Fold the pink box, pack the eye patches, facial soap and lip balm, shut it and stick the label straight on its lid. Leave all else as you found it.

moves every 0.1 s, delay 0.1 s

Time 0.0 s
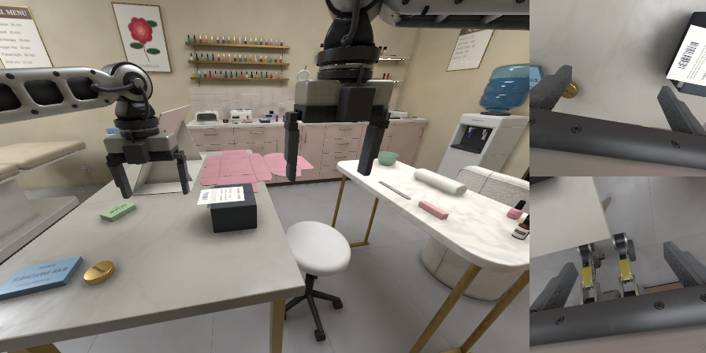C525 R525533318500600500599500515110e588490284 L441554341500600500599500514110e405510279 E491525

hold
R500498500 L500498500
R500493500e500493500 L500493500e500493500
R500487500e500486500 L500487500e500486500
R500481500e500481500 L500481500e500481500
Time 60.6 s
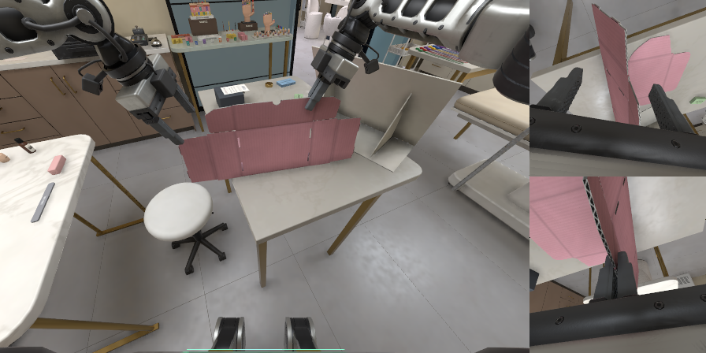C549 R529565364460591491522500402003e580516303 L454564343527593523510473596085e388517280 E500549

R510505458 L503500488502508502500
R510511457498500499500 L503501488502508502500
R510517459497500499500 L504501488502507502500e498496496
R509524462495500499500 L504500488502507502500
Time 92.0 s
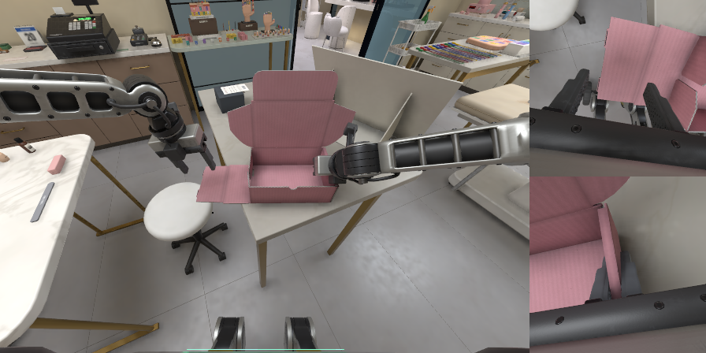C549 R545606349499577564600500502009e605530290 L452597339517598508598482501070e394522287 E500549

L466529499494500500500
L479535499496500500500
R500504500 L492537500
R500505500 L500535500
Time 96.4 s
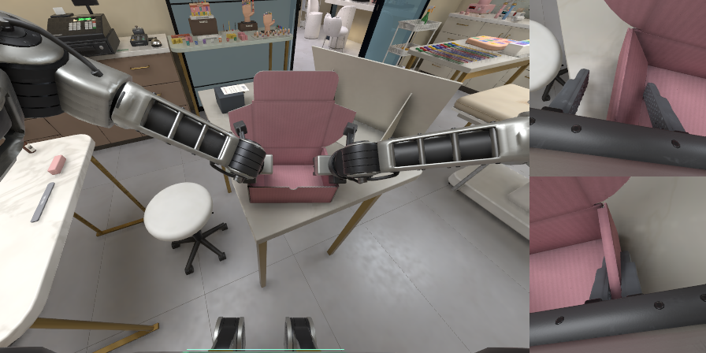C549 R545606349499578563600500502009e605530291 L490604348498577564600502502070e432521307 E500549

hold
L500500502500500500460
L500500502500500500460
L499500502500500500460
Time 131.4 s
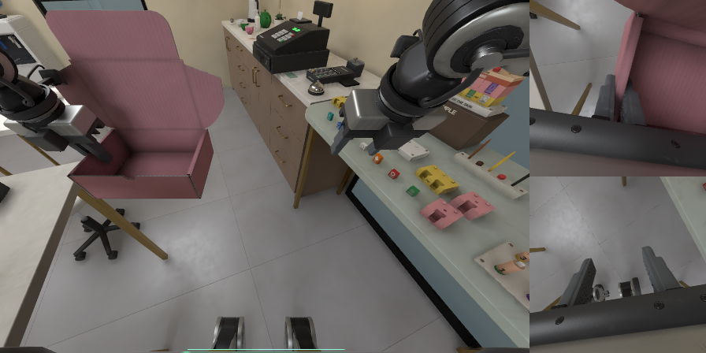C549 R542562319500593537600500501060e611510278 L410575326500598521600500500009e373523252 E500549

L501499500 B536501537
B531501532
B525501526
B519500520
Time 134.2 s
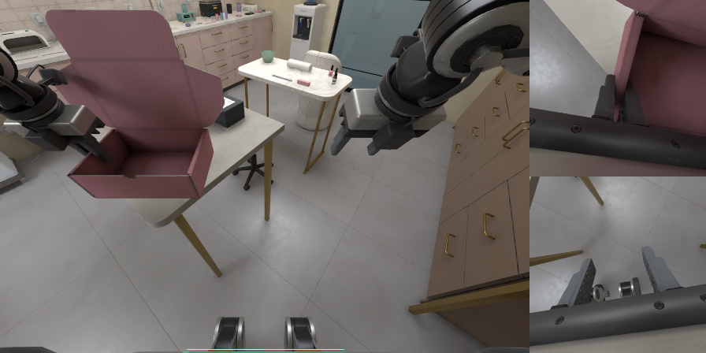C549 R542562319500593537600500501060e612510278 L410575327500598521600500500009e373523253 E500549

B496500573
B496499569
B496499565
B496500561
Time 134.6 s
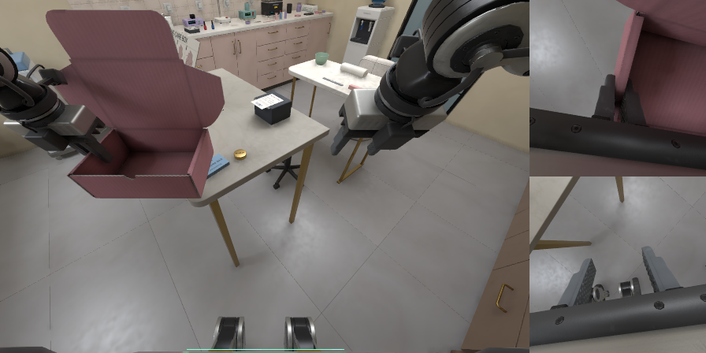C549 R542562319500593537600500501060e612510278 L410575327500598521600500500009e373523253 E500549

B497500555
B498500549
B498500543
R501500500 B498500536
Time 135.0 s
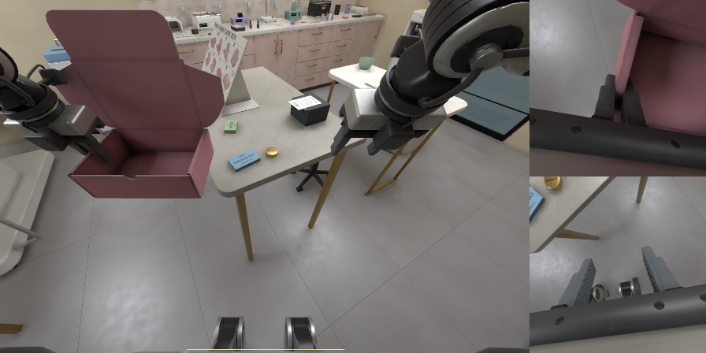C549 R542562319500593537600500501060e612510278 L410575327500598521600500500009e373523253 E500549

L501500500 B498500529
Le501495501 B499500522
B499500514
R501501499 L501499501 B500500506
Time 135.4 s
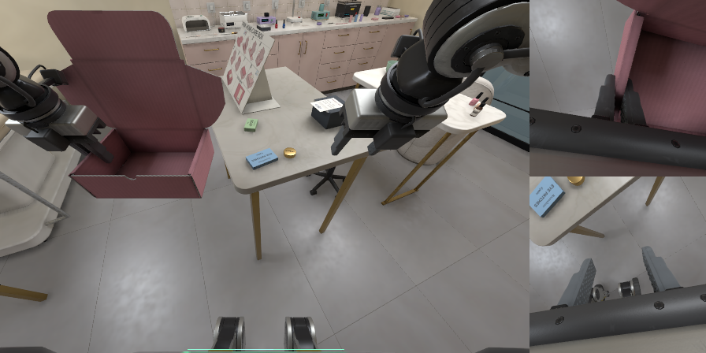C549 R542562319500593537600500501060e612510278 L410575327500598521600500500009e373523253 E500549

hold
hold
hold
hold
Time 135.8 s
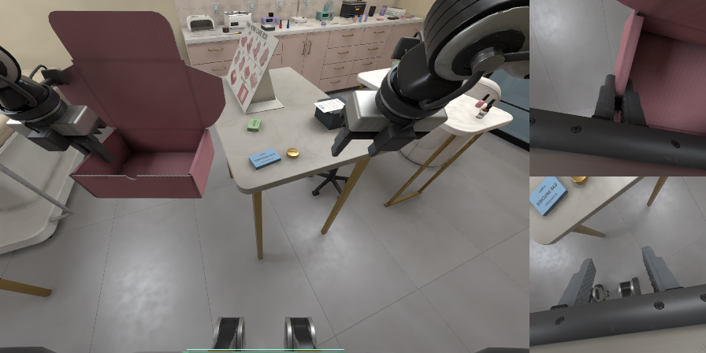C549 R542562319500593537600500501060e612510278 L410575327500598521600500500009e374522253 E500549

B502500500
B511500501
B525500503
B540500505
B550500506
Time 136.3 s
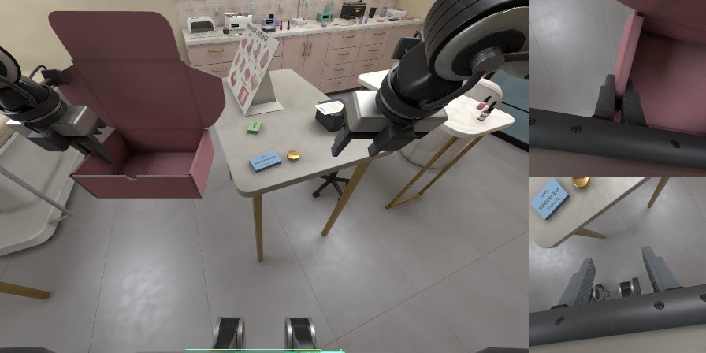C549 R542562319500593538600500501060e612510279 L410575327500598521600500500009e373522254 E500549

B555500506
B554501506
B548501505
B537500504
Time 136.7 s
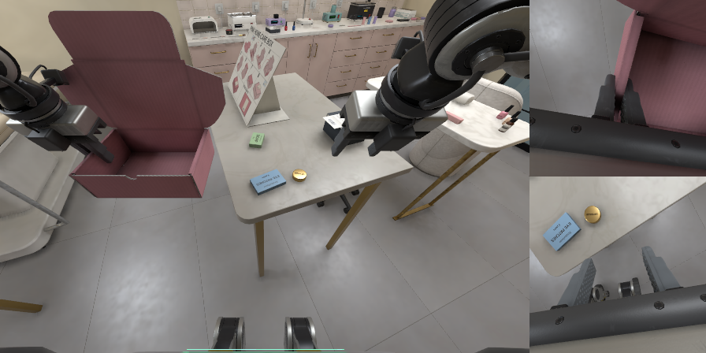C549 R542562319500593537600500501060e612510278 L410575327500598521600500500009e373522253 E500549

B522500503
hold
hold
hold
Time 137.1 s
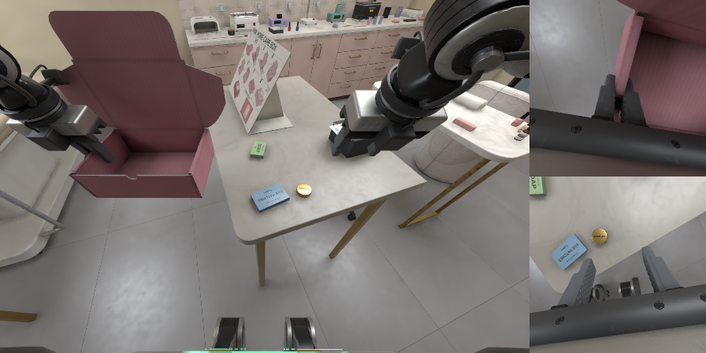C549 R542562319500593537600500501060e612510277 L410575327500598520600500500009e374522253 E500549

hold
hold
hold
R486507515499502500514
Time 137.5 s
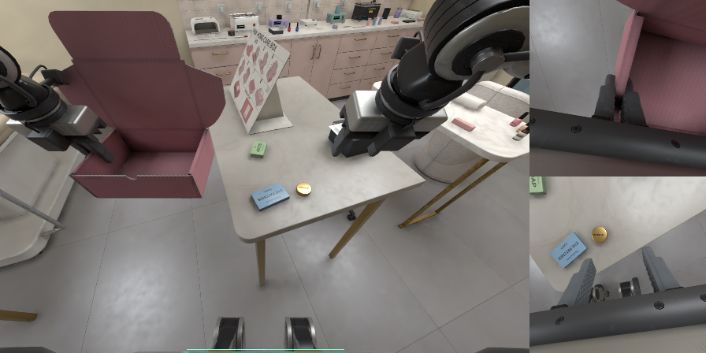C549 R542562319500593537600500501060e612510278 L410575327500598521600500500009e374522253 E500549

R472515531497503500500
R466518537496504500500
R467517536497504501500
R467516535497504501500
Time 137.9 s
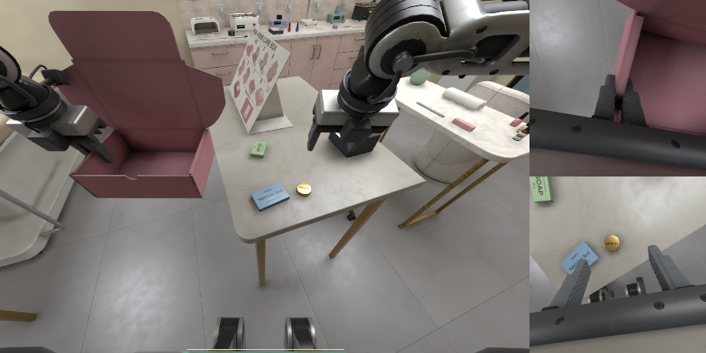C549 R533567329501594534600500496074e601510289 L410575327500598521600500500009e374522253 E500549

R467516536497504501500
R466517536497504501500
R467517536497503500500
R467517536497503500500
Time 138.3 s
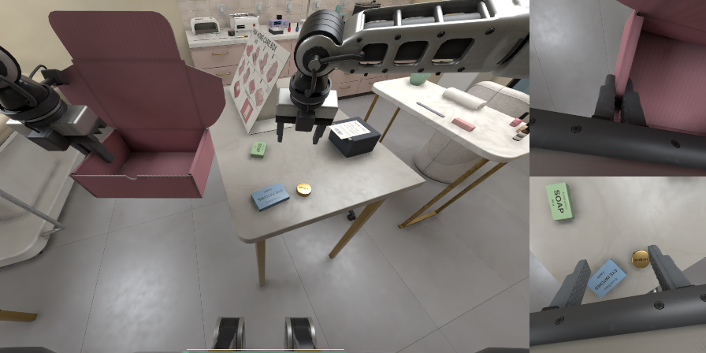C549 R518575345502596528599500490074e583514301 L410575327500598521600500500009e374522253 E500549

R467517536498504501500
R468516535498504501500
R469517534498503501500
R473522529498503501500
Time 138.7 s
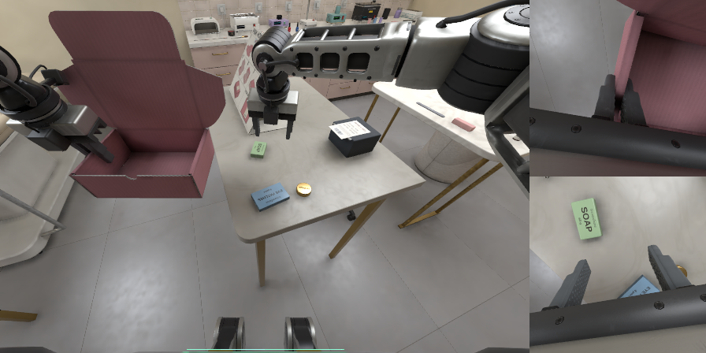C549 R504582360504597523599500484074e562521308 L410575327500598521600500500009e374522253 E500549

R479529523498503500500
R488534514
R495536506
R500524502
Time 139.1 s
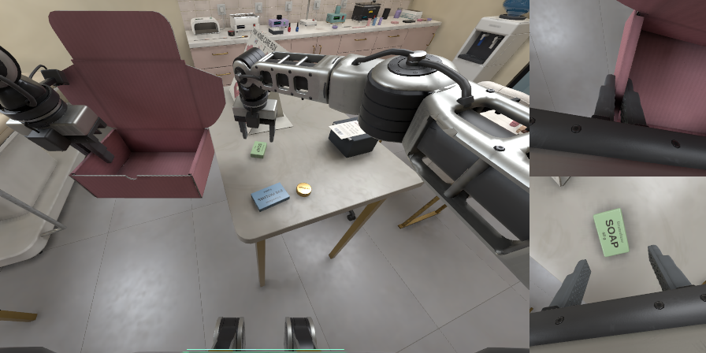C549 R495594370504598520598500481074e542532308 L410575327500598521600500500009e374522253 E500549

R500509500
hold
hold
R500509501500500500497
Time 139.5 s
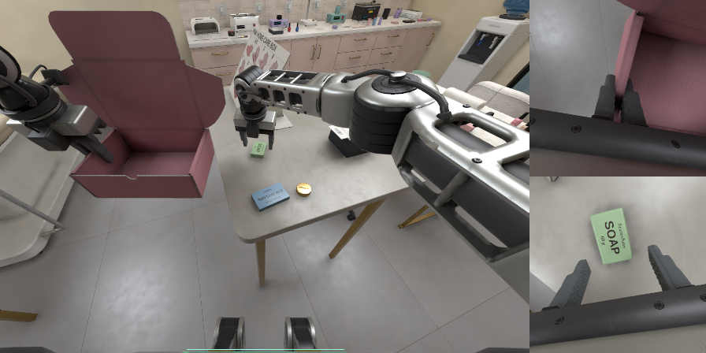C549 R494601370504598520598500481074e541536307 L410575327500598521600500500009e374522253 E500549

R500519500
R500523500
R500521500
R500513499
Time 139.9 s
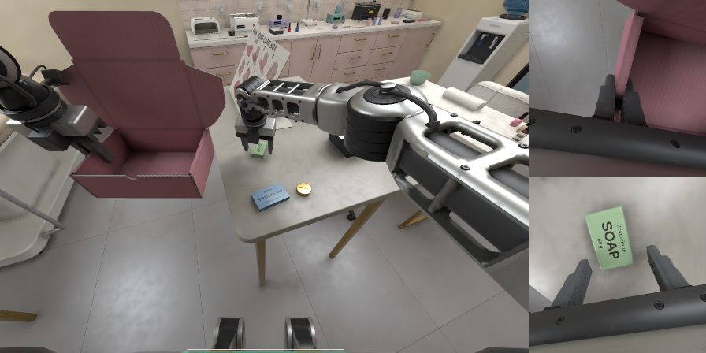C549 R494607371504598520598500481071e539539307 L410575327500598521600500500009e374522253 E500549

hold
hold
hold
R500500501500500500472
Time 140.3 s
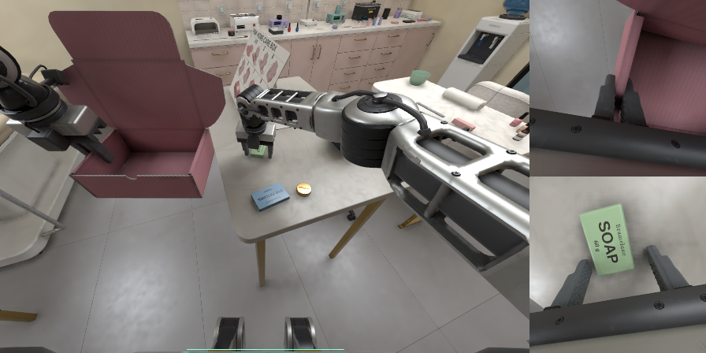C549 R494611370504598520598500481071e539541306 L410575327500598521600500500009e374522253 E500549

hold
hold
hold
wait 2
R499490500
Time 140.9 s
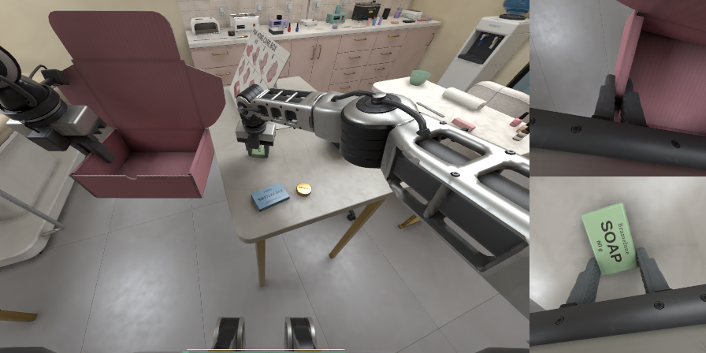C549 R494611371504598520598500481046e538541306 L410575327500598521600500500009e374522253 E500549

R499471500
R503457499
R508454497500499501500
R518459493500498501500
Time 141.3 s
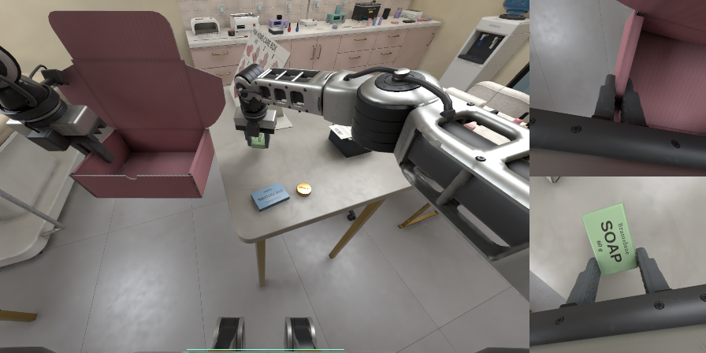C549 R495597370504598521598500481046e542535307 L410575327500598521600500500009e374522253 E500549

R532466487500496502500
R543474483501495502500e562475497
R550481481501495502500
R551485480500494503500
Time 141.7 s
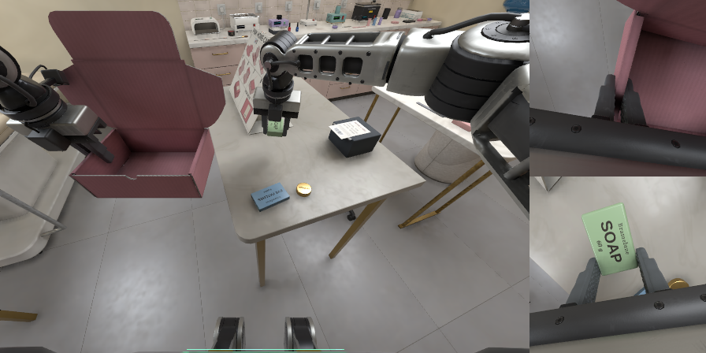C549 R510583364500597522599503487046e563523308 L410575327500598521600500500009e373522253 E500549

R552486480500494503500
R552486480501494502500
R552486480501494502500
R552486480500494502500
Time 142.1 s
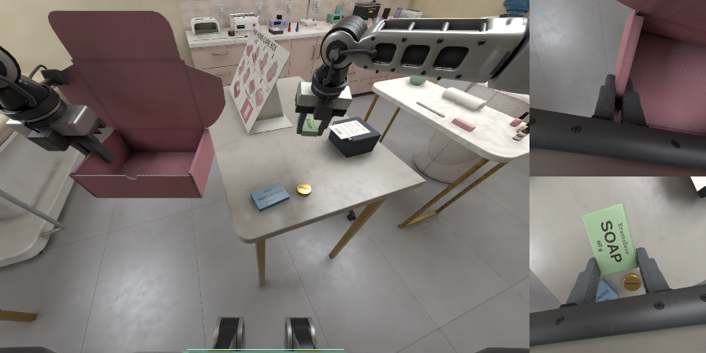C549 R533577356494597524600507496046e590519299 L410575327500598521600500500009e373522253 E500549

R552486480500494502500
R540489485501495502500
R519495493
hold
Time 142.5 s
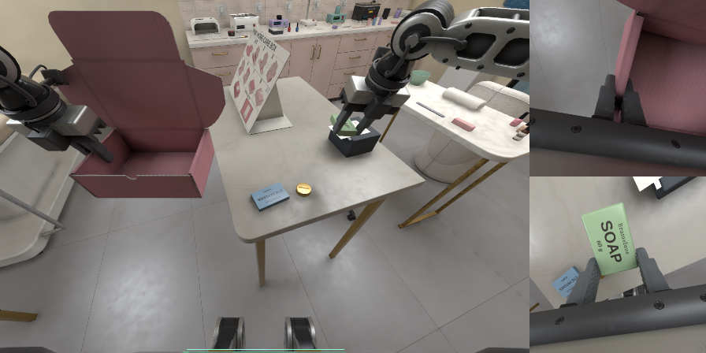C549 R552571349489596524599511504046e609520285 L410575327500598521600500500009e373522253 E500549

hold
hold
L518499509
L535500518
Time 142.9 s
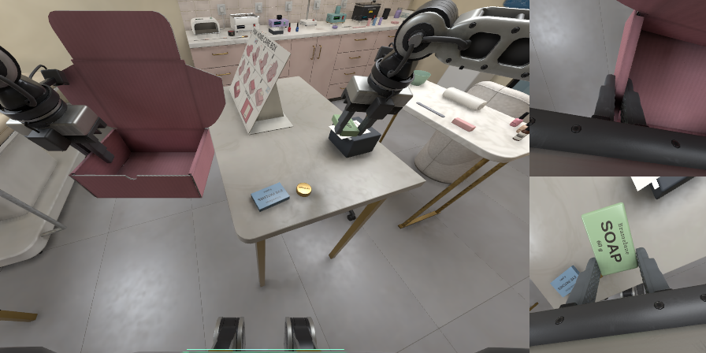C549 R552571348489596524599510504046e610520285 L411575327500598521600500501009e374522253 E500549

L541500521
L540500521
L540500520e524484535
L540500520
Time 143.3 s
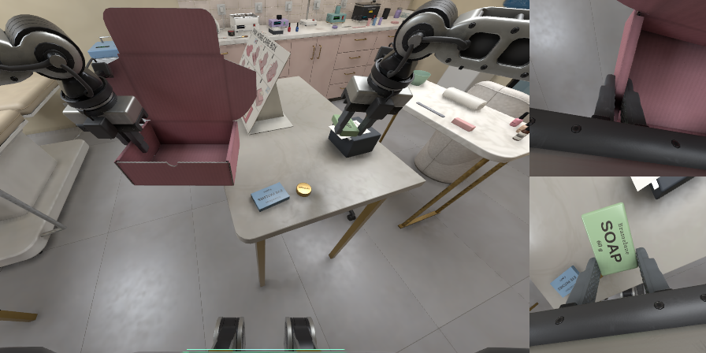C549 R552572348489596524599510504046e610520285 L429575337500598520600500501009e381515269 E500549

L540499521
L540499520
L540499521501499500500
L540500521
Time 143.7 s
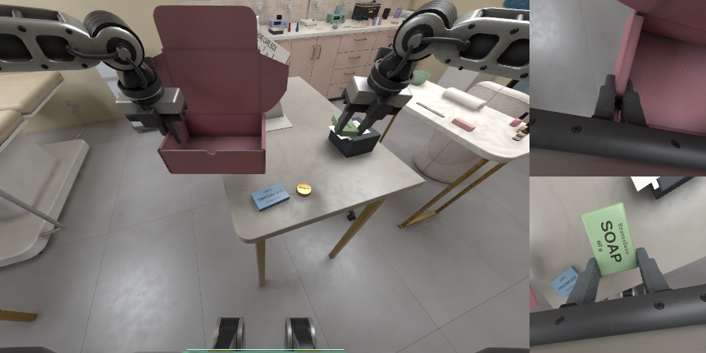C549 R552572348489596524599510504046e610520285 L446575346500598520600500501009e394510283 E500549

L541500520e535496525
L539501520e536497522
Re499496500 L535507518
L530515515
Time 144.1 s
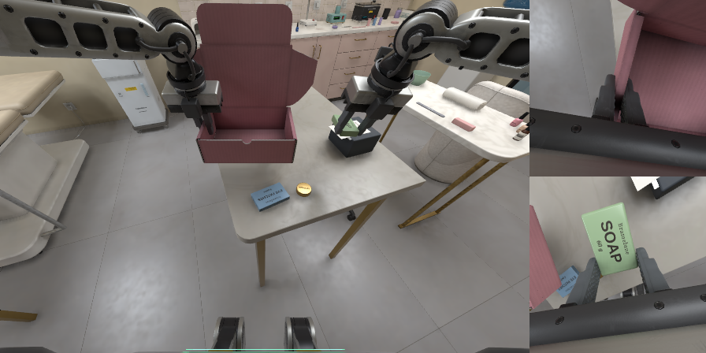C549 R552572348489596524599510504046e609520285 L464576355499598521600500502009e409509295 E500549

L518525510
L507532504
L501535501
L500535500
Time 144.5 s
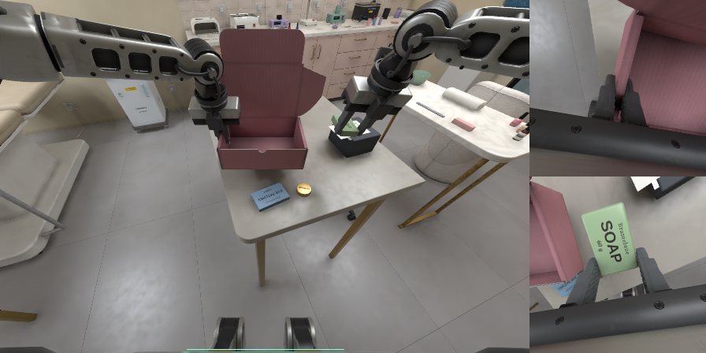C549 R552572348489596524599510504046e609519284 L471588358499598521600500502009e418514301 E500549

L500533500
L500530499
L499524499
L500517500
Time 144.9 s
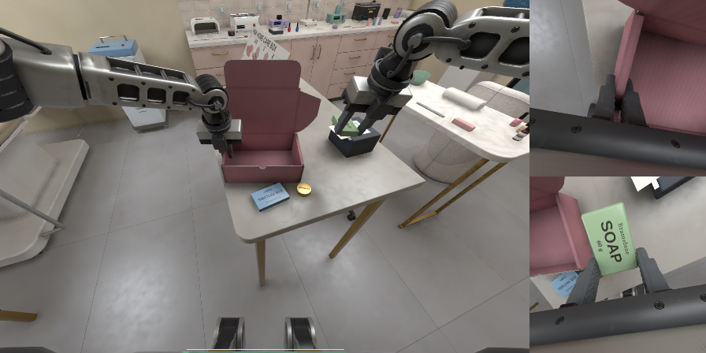C549 R552572348489596524599510504046e609519285 L471602358499598521600500502009e420522303 E500549

L499514500
L499515500
hold
hold
L500501502
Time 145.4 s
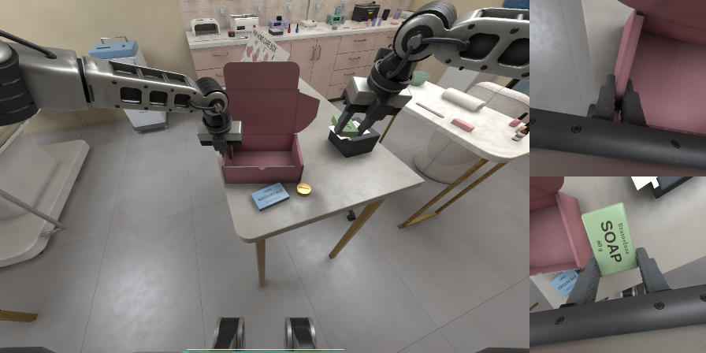C549 R552572349489596524599510504046e609519285 L471602359500598521600500502009e420523304 E500549

hold
hold
hold
hold
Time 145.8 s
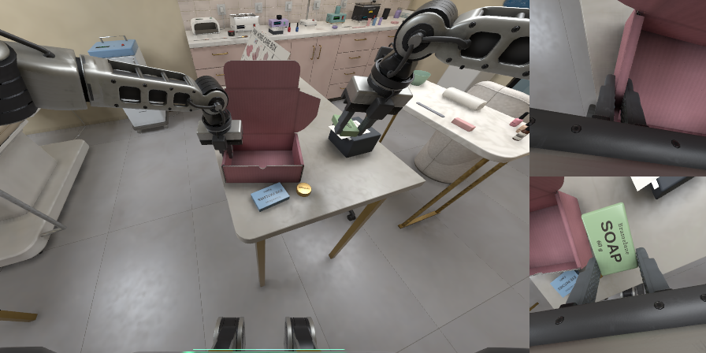C549 R552572348489596524599510504046e609519285 L471602359500598521600500501009e420523304 E500549

L500500500500500500500
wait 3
L500500500500500500540
L500500500500500500540
L500500500500500500540
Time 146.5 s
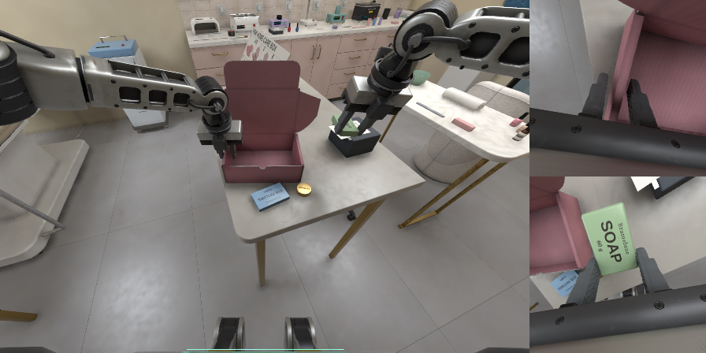C549 R552572348489596524599510504046e609519285 L471602359500598521600500501042e420523303 E500549

L500500500500500500540
L500500500500500500530
hold
L500499500
L499490496
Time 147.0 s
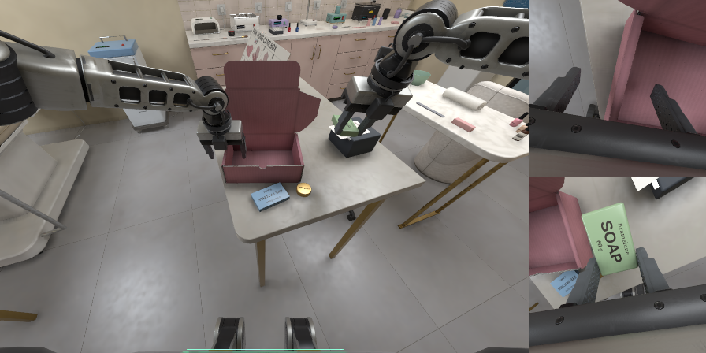C549 R552572348489596524599510504046e609519285 L471602359500598521600500501090e420523303 E500549

L499478492
L499468491
L501463491499499501500
L512468484498495500500
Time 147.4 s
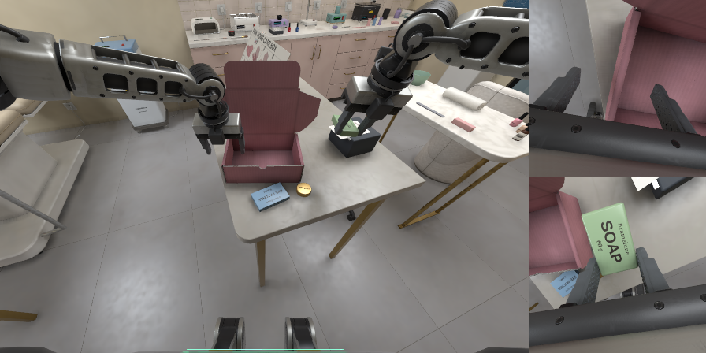C549 R552572348489596524599510504046e609519285 L471593356500598521600499501090e417518301 E500549

L525479474497490499500
L535493468496486499500
L541503465495484499500e529492507
L543507464495483499500
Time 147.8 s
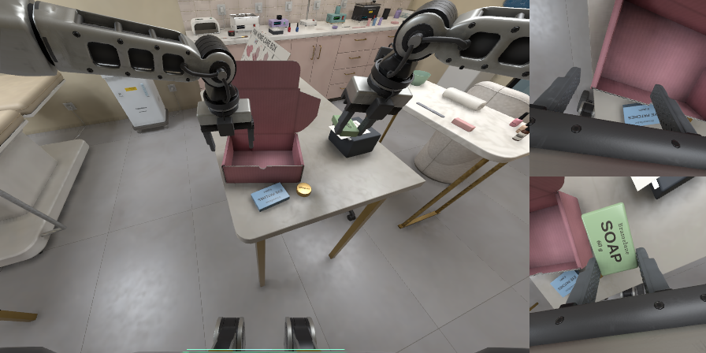C549 R552572348489596524599510504046e609519285 L480584346498598517599499515090e421511301 E500549

L542507464495483499500
L538513467495485499500
L532522472496487499500
L520532483497492499500
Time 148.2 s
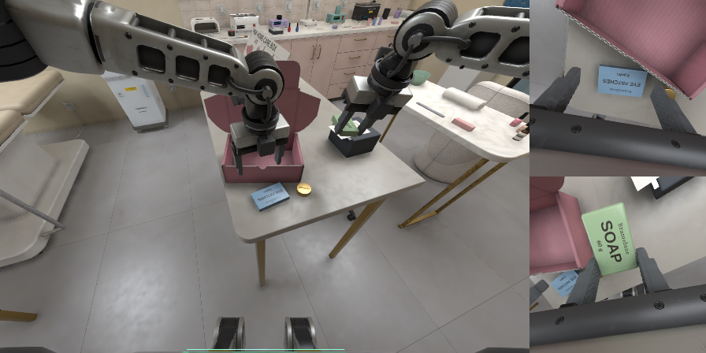C549 R552572348489596524599510504046e609519285 L498588331496600509592500539090e435511305 E500549

L508537494499497499500
L502526499500499499500
L500509500
hold
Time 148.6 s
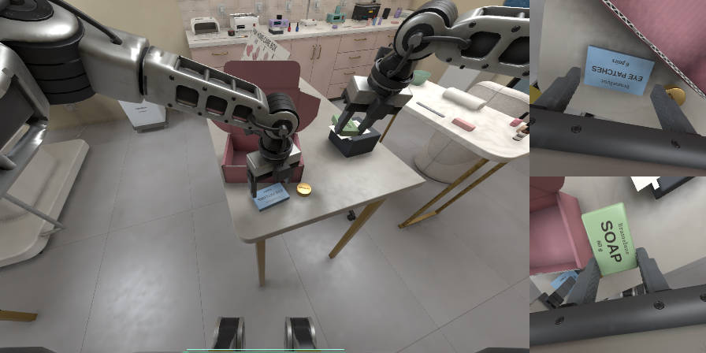C549 R552572348489596524599510504046e609519284 L504601326497600506589500546090e441518307 E500549

hold
L500505501500500500520
L500510501
L500514500
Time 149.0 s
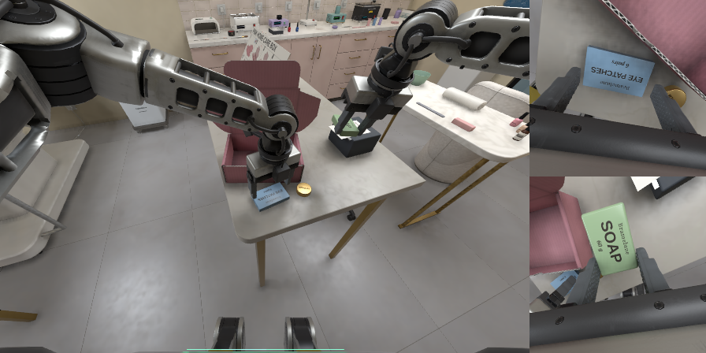C549 R552572348489596524599510504046e609519285 L504602326497600507589500546090e441518307 E500549

L500515500
L500516500
L500516500e504506501
L500510500
